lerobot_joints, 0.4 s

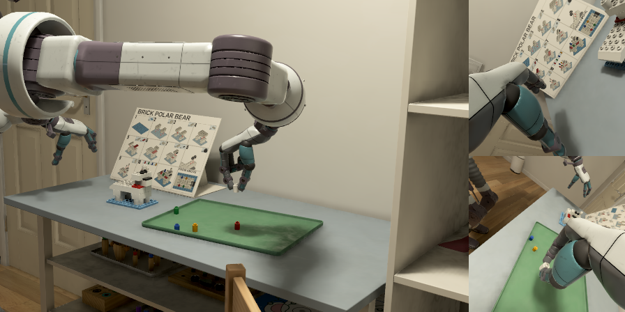R joints 100 100 -87 110 126 -65 -81, 456 -530 163, 0 0 -100, 22 98 0, 1, tips 21 43 152, 24 73 154, 9 55 79. L joints 77 52 -67 129 13 -74 40, 680 148 142, 40 26 -88, -84 48 -24, 119, tips 22 14 152, 30 -130 154, 6 -130 154. Torso joints 431. Camera -1048 -1081 567, 92 34 -20, 35 -94 3
{"right_j1.pos": 100.0, "right_j2.pos": 100.3, "right_j3.pos": -87.2, "right_j4.pos": 110.1, "right_j5.pos": 126.0, "right_j6.pos": -64.7, "right_j7.pos": -80.9, "right_grip.pos": 1, "right_thumb_x.pos": 21.5, "right_thumb_y.pos": 42.7, "right_thumb_z.pos": 152.4, "right_index_x.pos": 24.2, "right_index_y.pos": 73.2, "right_index_z.pos": 154.4, "right_middle_x.pos": 8.6, "right_middle_y.pos": 54.6, "right_middle_z.pos": 79.0, "left_j1.pos": 76.6, "left_j2.pos": 51.9, "left_j3.pos": -66.9, "left_j4.pos": 129.2, "left_j5.pos": 12.6, "left_j6.pos": -73.6, "left_j7.pos": 39.8, "left_grip.pos": 100, "left_thumb_x.pos": 21.6, "left_thumb_y.pos": 13.5, "left_thumb_z.pos": 151.9, "left_index_x.pos": 29.9, "left_index_y.pos": -129.7, "left_index_z.pos": 153.6, "left_middle_x.pos": 5.8, "left_middle_y.pos": -130.2, "left_middle_z.pos": 154.5, "t1.pos": 431.5}

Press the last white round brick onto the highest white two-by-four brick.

{"right_j1.pos": 98.6, "right_j2.pos": 95.2, "right_j3.pos": -83.1, "right_j4.pos": 117.4, "right_j5.pos": 120.0, "right_j6.pos": -56.6, "right_j7.pos": -63.6, "right_grip.pos": 0, "right_thumb_x.pos": 22.7, "right_thumb_y.pos": 53.0, "right_thumb_z.pos": 149.4, "right_index_x.pos": 25.9, "right_index_y.pos": 62.1, "right_index_z.pos": 150.8, "right_middle_x.pos": 8.6, "right_middle_y.pos": 54.7, "right_middle_z.pos": 79.0, "left_j1.pos": 76.6, "left_j2.pos": 51.9, "left_j3.pos": -66.9, "left_j4.pos": 129.2, "left_j5.pos": 12.6, "left_j6.pos": -73.6, "left_j7.pos": 39.8, "left_grip.pos": 100, "left_thumb_x.pos": 21.6, "left_thumb_y.pos": 13.5, "left_thumb_z.pos": 151.9, "left_index_x.pos": 29.9, "left_index_y.pos": -129.7, "left_index_z.pos": 153.6, "left_middle_x.pos": 5.8, "left_middle_y.pos": -130.2, "left_middle_z.pos": 154.5, "t1.pos": 431.5}
